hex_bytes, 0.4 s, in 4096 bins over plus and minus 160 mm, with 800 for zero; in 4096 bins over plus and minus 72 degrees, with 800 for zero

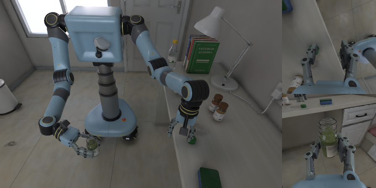R -177 573 332, 91 22 -34, -35 0 -94, 40. L 171 518 364, -3 100 -4, -91 -2 40, 62. Camera 573, 2 64 77, 100 -2 0

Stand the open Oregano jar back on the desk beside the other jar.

8007FF802800800800B3AA90BED7C47DF8AE8E154C
